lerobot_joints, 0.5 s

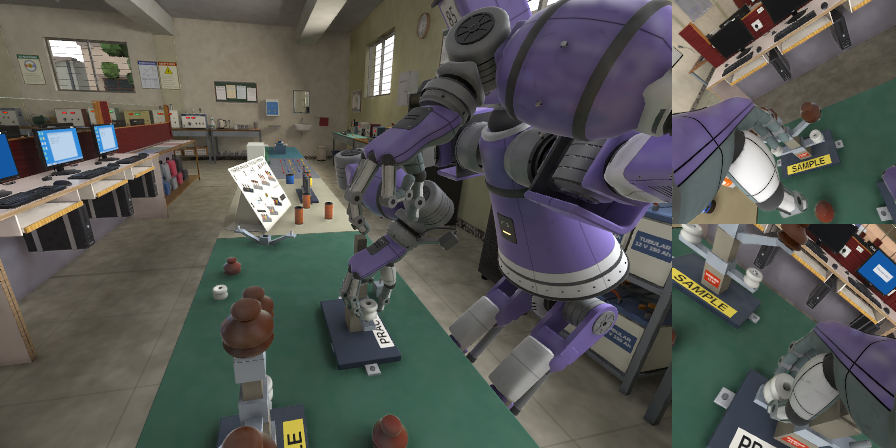R joints 109 2 -96 109 42 -100 106, 424 122 112, 1 0 -100, 100 0 1, 27, tips 15 25 124, 24 67 125, 6 68 125, -10 42 56. L joints 142 67 -83 130 78 -97 75, 449 239 332, 0 0 -100, -97 -26 0, 66, tips 15 -6 124, 24 -87 125, 6 -88 125, -10 -40 66. Torso joints 383. Base. Camera 596 591 456, -20 -92 -34, -98 21 2
{"right_j1.pos": 108.8, "right_j2.pos": 1.9, "right_j3.pos": -95.6, "right_j4.pos": 109.5, "right_j5.pos": 41.7, "right_j6.pos": -99.8, "right_j7.pos": 105.7, "right_grip.pos": 28, "right_thumb_x.pos": 15.2, "right_thumb_y.pos": 25.4, "right_thumb_z.pos": 124.4, "right_index_x.pos": 24.3, "right_index_y.pos": 66.6, "right_index_z.pos": 125.4, "right_middle_x.pos": 6.2, "right_middle_y.pos": 67.6, "right_middle_z.pos": 125.5, "right_ring_x.pos": -10.0, "right_ring_y.pos": 42.2, "right_ring_z.pos": 56.2, "left_j1.pos": 141.6, "left_j2.pos": 67.1, "left_j3.pos": -83.0, "left_j4.pos": 130.0, "left_j5.pos": 77.7, "left_j6.pos": -96.8, "left_j7.pos": 74.6, "left_grip.pos": 69, "left_thumb_x.pos": 15.0, "left_thumb_y.pos": -6.5, "left_thumb_z.pos": 124.3, "left_index_x.pos": 23.8, "left_index_y.pos": -87.3, "left_index_z.pos": 125.3, "left_middle_x.pos": 5.8, "left_middle_y.pos": -87.8, "left_middle_z.pos": 125.3, "left_ring_x.pos": -9.8, "left_ring_y.pos": -40.3, "left_ring_z.pos": 66.0, "t1.pos": 382.7, "forward.pos": 0.0, "left.pos": 0.0, "turn_left.pos": 0.0}

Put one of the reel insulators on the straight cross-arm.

{"right_j1.pos": 107.6, "right_j2.pos": 1.9, "right_j3.pos": -96.8, "right_j4.pos": 108.8, "right_j5.pos": 40.1, "right_j6.pos": -98.9, "right_j7.pos": 106.0, "right_grip.pos": 12, "right_thumb_x.pos": 16.2, "right_thumb_y.pos": 43.1, "right_thumb_z.pos": 119.5, "right_index_x.pos": 23.0, "right_index_y.pos": 58.7, "right_index_z.pos": 123.0, "right_middle_x.pos": 5.7, "right_middle_y.pos": 57.8, "right_middle_z.pos": 122.2, "right_ring_x.pos": -9.9, "right_ring_y.pos": 41.8, "right_ring_z.pos": 56.9, "left_j1.pos": 141.6, "left_j2.pos": 67.1, "left_j3.pos": -83.0, "left_j4.pos": 130.0, "left_j5.pos": 77.7, "left_j6.pos": -96.8, "left_j7.pos": 74.6, "left_grip.pos": 69, "left_thumb_x.pos": 15.1, "left_thumb_y.pos": -6.8, "left_thumb_z.pos": 124.3, "left_index_x.pos": 23.7, "left_index_y.pos": -86.6, "left_index_z.pos": 125.2, "left_middle_x.pos": 5.8, "left_middle_y.pos": -87.4, "left_middle_z.pos": 125.3, "left_ring_x.pos": -9.8, "left_ring_y.pos": -40.3, "left_ring_z.pos": 66.7, "t1.pos": 382.7, "forward.pos": -0.1, "left.pos": 0.0, "turn_left.pos": 0.0}
